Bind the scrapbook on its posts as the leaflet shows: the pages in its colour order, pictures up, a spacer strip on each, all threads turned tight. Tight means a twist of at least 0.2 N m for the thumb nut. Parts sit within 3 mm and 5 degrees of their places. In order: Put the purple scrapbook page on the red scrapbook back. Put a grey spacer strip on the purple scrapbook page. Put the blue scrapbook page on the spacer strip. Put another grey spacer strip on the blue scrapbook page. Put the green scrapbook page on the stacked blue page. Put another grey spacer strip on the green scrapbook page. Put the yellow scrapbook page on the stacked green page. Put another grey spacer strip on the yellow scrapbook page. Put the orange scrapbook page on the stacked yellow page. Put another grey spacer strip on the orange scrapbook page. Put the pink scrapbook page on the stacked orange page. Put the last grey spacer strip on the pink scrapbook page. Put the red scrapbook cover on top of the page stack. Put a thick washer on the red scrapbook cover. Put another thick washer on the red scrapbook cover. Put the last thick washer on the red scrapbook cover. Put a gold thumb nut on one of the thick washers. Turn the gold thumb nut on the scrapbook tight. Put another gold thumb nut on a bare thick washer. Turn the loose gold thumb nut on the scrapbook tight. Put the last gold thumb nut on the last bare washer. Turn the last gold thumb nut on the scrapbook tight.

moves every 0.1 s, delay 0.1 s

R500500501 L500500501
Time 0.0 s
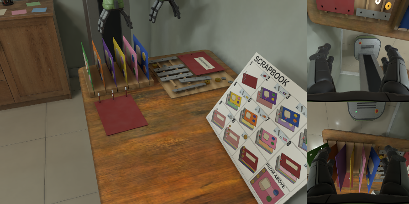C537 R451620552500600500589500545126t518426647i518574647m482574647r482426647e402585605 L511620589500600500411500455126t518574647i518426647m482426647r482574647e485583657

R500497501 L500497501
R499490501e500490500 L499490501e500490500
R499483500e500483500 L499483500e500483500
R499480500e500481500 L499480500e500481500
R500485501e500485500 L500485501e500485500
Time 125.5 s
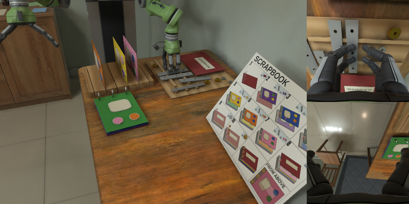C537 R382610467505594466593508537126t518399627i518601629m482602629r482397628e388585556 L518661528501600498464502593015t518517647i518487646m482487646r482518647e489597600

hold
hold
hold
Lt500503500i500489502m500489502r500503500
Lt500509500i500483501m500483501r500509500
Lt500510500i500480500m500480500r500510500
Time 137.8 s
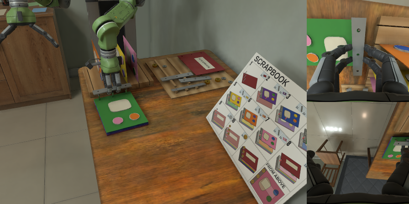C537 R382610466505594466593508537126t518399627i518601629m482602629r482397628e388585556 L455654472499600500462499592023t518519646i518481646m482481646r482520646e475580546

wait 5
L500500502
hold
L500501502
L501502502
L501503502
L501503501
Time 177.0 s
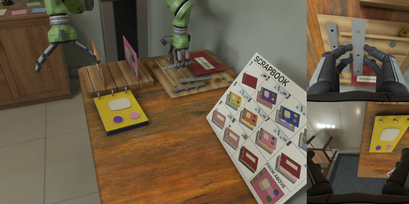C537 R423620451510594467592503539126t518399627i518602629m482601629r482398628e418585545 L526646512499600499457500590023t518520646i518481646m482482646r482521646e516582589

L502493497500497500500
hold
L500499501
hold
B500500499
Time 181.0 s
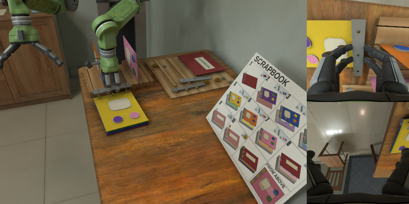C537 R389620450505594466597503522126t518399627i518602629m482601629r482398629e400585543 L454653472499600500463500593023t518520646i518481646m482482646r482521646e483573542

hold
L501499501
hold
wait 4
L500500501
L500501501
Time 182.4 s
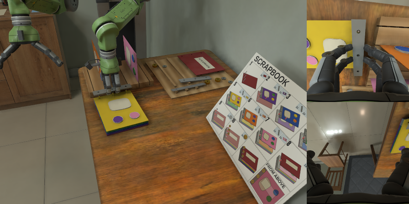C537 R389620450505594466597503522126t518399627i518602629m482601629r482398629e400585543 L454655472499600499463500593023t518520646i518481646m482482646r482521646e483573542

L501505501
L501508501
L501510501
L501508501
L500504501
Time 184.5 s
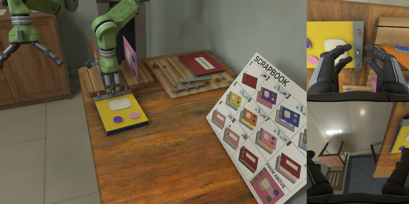C537 R389620449505594466597503523126t518399627i518602629m482601629r482398629e400585543 L453652472499600499465500594027t518521647i518478647m482479647r482522647e483573543

L487473496500515500500t500497499i500504499m500504499r500496499
L484480495500518500500t500494498i500509497m500509497r500491497
L483482495501519500500t500499500i500501500m500501500r500499500
L482482494500519500500m500498501
L483482494500519500500
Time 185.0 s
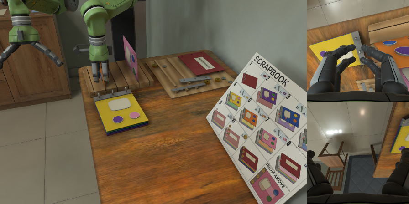C537 R389620449505594466597503522126t518399627i518602629m482601629r482398629e400585543 L446639469499600500494500600014t518516646i518486646m482486646r482515645e479567540

L483482496500519500500
L484482497500519500500m500499500
L486483499500519500500
L488484502499519500500
L490485507499519500500
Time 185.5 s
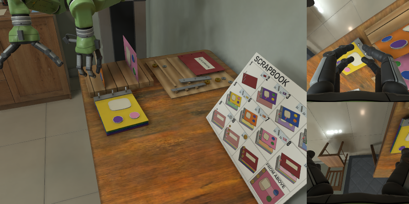C537 R389620450505594466597503522126t518399627i518602629m482601629r482398629e400585543 L437631467499600500528500596018t518517647i518483647m482483647r482517647e473560535

L493485512500519500500
L495486517500518500500
L498487522500519500500
L500489526500519500500
L502489528501519500500
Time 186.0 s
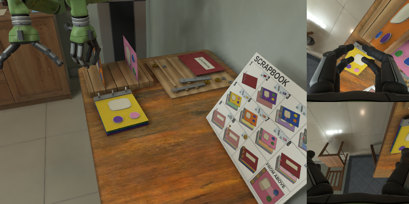C537 R389620450505594466597503523126t518399627i518602629m482601629r482398629e400585543 L434624474499600499560501580018t518517647i518483647m482483647r482517647e473561541

L503490530501518499500
L503490531501519499500
L503490531500519499500e506509521
L503490531501519499500e507509520
L504490530501518500500
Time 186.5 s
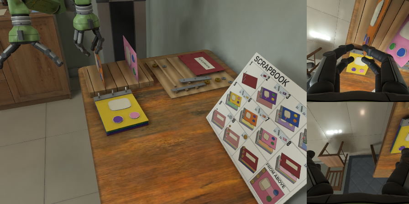C537 R389620450505594466597503523126t518399627i518602629m482601629r482398629e400585543 L434618490499600499583501555018t518517647i518483647m482483647r482517647e476566553

L504491527501516500500
L502498521501512499500
L501507513501507499500
L501510507501504500500
hold
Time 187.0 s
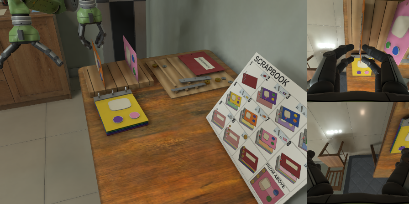C537 R389619450505594466597503523126t518399627i518602629m482601629r482398629e400585543 L435618500500600499594500535018t518517647i518483647m482483647r482517647e479570562

hold
hold
hold
L504506503
L507512505500500499500
L507517505
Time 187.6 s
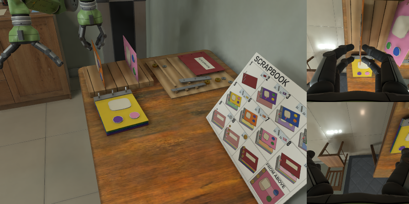C537 R389620450505594466597503522126t518399627i518602629m482601629r482398629e400585543 L436620501500600500594500534018t518517647i518483647m482483647r482517647e481572563

L505518503
L503517502
L502513502
hold
L501501501
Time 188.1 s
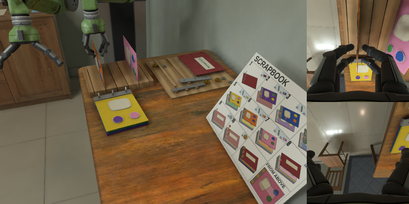C537 R389620450505594466597503522126t518399627i518602629m482601629r482398629e400585543 L437629502501600500594499534018t518517647i518483647m482483647r482517647e482576564

hold
Lt500497500i500503500m500503500r500497500
Lt500495500i500505500m500505500r500495500
Lm500505500
Lt500495500i500505500m500505500r500495500
Lt500495500i500505500m500505500r500495500
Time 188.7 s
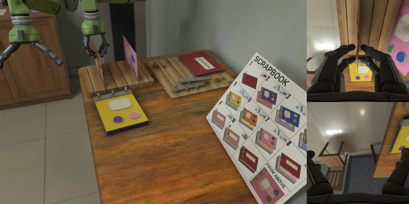C537 R389620450505594466597503522126t518399627i518602629m482601629r482398629e400585543 L437629501500600500594500534010t518513647i518487647m482486647r482514647e482576564

Lt500495500i500505500m500505500r500495500
Lt500495500i500505500m500505500r500495500
Lt500496500i500505500m500506500r500495500
Lt500495498i500507497m500507497r500493497
L501500501t500485491i500522487m500522487r500479488
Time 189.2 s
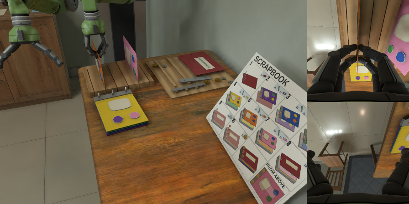C537 R389620450505594466597503522126t518399627i518602629m482601629r482398629e400585543 L437628501500600500594500534000t518507647i518492647m482492647r482508647e482576564

Lt500476484i500535475m500534475r500467476
Lt500473482i500537472m500537472r500464473
Lt500474483i500536474m500536474r500465475
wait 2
R506497502501499499500 L501489501
R512494504502499498500 L501478500
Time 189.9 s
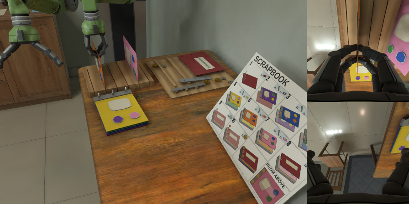C537 R389620450505594466597503522126t518399627i518602629m482601629r482398629e400585543 L437629501500600500594500534000t518505645i518494646m482494646r482505645e482576564

R517491505503499496500 L503468496
R521490506504498495500 L505461490
R526488506505497495500 L508457482
R529487507505497494500 L509454476
R531485508506497493500 L511454473
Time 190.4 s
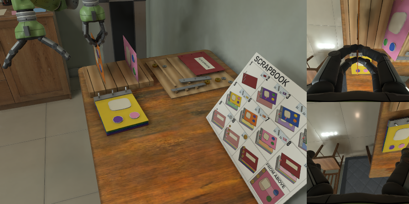C537 R398616452512595472597495525126t518399627i518602629m482601629r482398629e401581542 L439612497500600500594500534000t518505645i518494646m482494646r482506645e481566560

R532485508506497492500 L511454474
R532485508506497492500 L512455474
R532486509506496493500e503490495 L515456474499500502500e501472477
R532485509507496493500e506485492 L525462475497500506500e502488486
R533485508507497492500 L536470477495499510500
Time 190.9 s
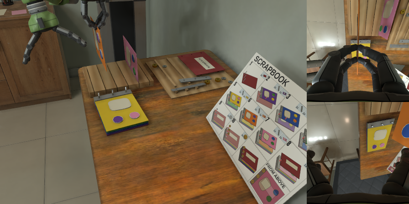C537 R415608456525595483594480529126t518399627i518602629m482601629r482398629e404575540 L445589482499600500594501534000t518505645i518494646m482494646r482505645e480549548

R533484508506497492500e503490495 L546482481495499513500e532502497
R534485509506496493500e503498495 L551492484494499516500e538506504
R533485508506496493500 L552496486493499517500
R532486508507497493500 L552497487493499517500
R531486508507497492500 L551498487493499517500
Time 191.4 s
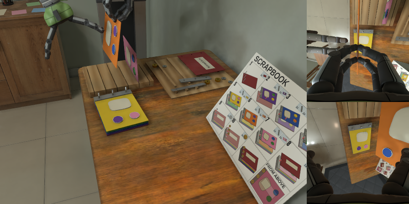C537 R432601460538592495588465532126t518399627i518602629m482601629r482398629e408570536 L467580472475596490590527534000t518505645i518494646m482494646r482505645e496551548

R532485508506497492500 L551499487494499517500
R531485508506497492500 L551498487494499517500
R532485508506496493500 L550498487493499517500
R532486508506496493500 L546498488493498516500
R532486509506497492500 L540499490495498514500
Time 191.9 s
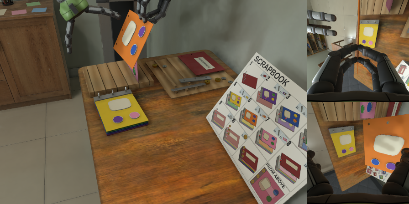C537 R451593465551586510580449532126t518399627i518602629m482601629r482398629e413561533 L496579463445580477575559530000t518505645i518494646m482494646r482505645e517557548

R531486509506497492500 L530498493496499510500
R530486508506497493500 L520499495497500507500
R530486508506497493500 L509499498
R530487509505497492500 L502499501499499501500
R529489509505497493500 L499499502
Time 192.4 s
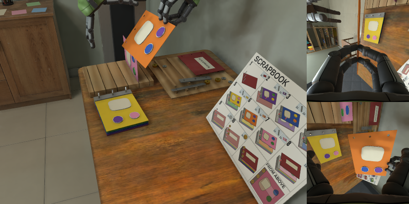C537 R466586469559578521572437529126t518399627i518602629m482601629r482398629e416556530 L508578460435571473565571527000t518505645i518494646m482494646r482505645e523557547

R527494509504498494500e509492496 Le500502499
R522502508503499496500
R517507507
R511509505
R507506504 Li500537473r500466476
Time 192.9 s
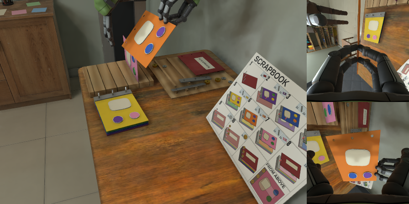C537 R480585473565571528566430527126t518399627i518602629m482601629r482398629e421555530 L508579460435571472565571528000t518505645i518494646m482494646r482505645e523558547

hold
R500501502
hold
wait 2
L499499501
R498499502 L497499501
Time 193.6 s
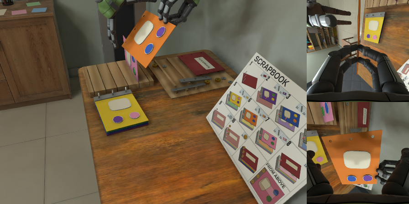C537 R482587473565571527566430527126t518399627i518602629m482601629r482398629e422556530 L508578460435571472565571528000t518505645i518494646m482494646r482505645e523558547

R497499502
hold
hold
hold
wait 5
R501506499499497497500
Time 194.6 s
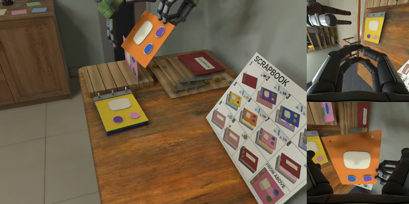C537 R481587474565571527566430527126t518399627i518602629m482601629r482398629e421556530 L507578460435571472565571528000t518505645i518494646m482494646r482505645e523558547

R503513497498495495500m500499501r500501501
R507519498497496495500i500499501m500501500
R511520501497497496500m500501500
R513518505498498497500i500499500m500500499
R511512506m500499500
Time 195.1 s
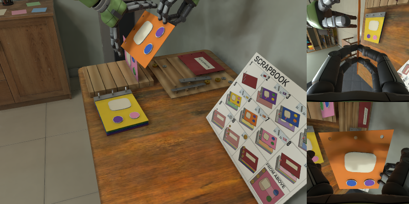C537 R485595473568567530558426534126t518399627i518602629m482602629r482399629e423562529 L507579460435571472565571528000t518505645i518494646m482494646r482505645e523558547

R507506505 Lr500467477
R502502503
hold
Rt500503502i500497502m500497502r500502501
Rt500509507i500491506m500490506r500509505
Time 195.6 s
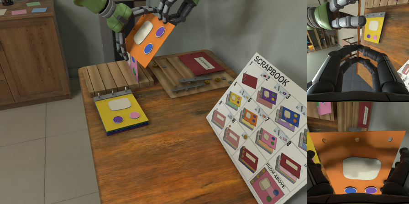C537 R488598474568567529558426535126t518399627i518599631m482600630r482399629e423564530 L507578460435571472565571528000t518505645i518494646m482494646r482506645e523558547

Rt500512510i500487508m500487508r500512507
Rt500512510i500488508m500488508r500512508
Rt500511508i500490506m500490507r500512508
Rt500502500i500490505m500492504r500506503
Rt500511504i500472511m500474510r500521509
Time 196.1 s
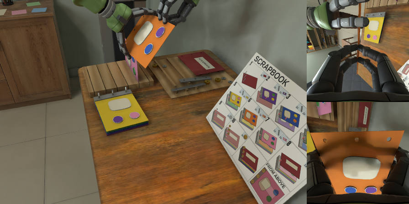C537 R488598474568567529558426534126t518411637i518590637m482590637r482409636e423564530 L507579460435571472565571528000t518505645i518494646m482494646r482505645e523558547

Rt500522508i500455513m500456512r500538512
Rt500526509i500453511m500455511r500544513
Rm500458511r500544513
Rt500526509i500457510m500459510
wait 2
Lt500480488i500529481m500528482r500474484
Lt500493497i500511495m500511495r500490496
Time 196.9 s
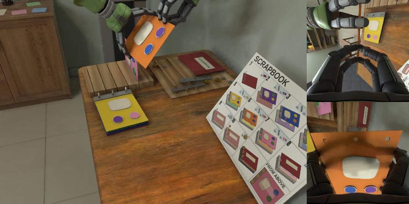C537 R488597474569567529557426535126t518412636i518584639m482584639r482411636e423564530 L507579460435571472565571527000t518505645i518494646m482494646r482505645e523558547

Lt500501500i500499500m500499500r500501500
Lt500501500i500499500r500501500
Lt500501500i500498500m500499500r500501500
Rt500526510m500461511 Lt500501499i500498499m500499499r500501499
Lt500505500i500494500m500494500r500505500
Lt500507499i500493500m500493500r500508500
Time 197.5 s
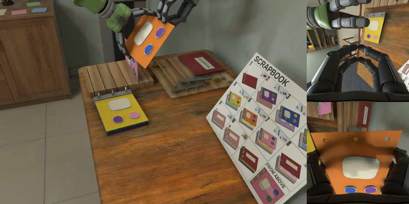C537 R488598474569567529558426534126t518412636i518584639m482584639r482411636e423564530 L507578460435570472565571528002t518509646i518491646m482492646r482509646e523558547

Lt500507500i500494501r500508501
Rt500527510i500459510m500461510r500544513 Lt500503500
Lt500501501r500501501
Li500499500
Lm500499500r500499500
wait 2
R493506498t500528510m500462510
